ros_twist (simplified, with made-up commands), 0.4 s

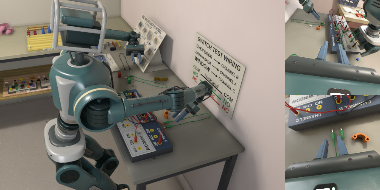R 463 -84 874, -70 -2 -71, -2 100 -1, 27. L 402 332 997, -17 -92 -35, -98 18 0, 27. Base. Camera -98 -1016 1750, 31 76 -57, 93 -35 3

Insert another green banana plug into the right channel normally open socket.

right_twist: {linear: {x: -0.052, y: 0.001, z: -0.064}, angular: {x: -0.01, y: 0.00, z: -0.04}}
right_gripper: {position: 0.018}
left_twist: {linear: {x: 0.000, y: 0.000, z: 0.000}, angular: {x: 0.00, y: 0.00, z: 0.00}}
left_gripper: {position: 0.027}
cmd_vel: {linear: {x: 0.000, y: 0.000}, angular: {z: 0.000}}
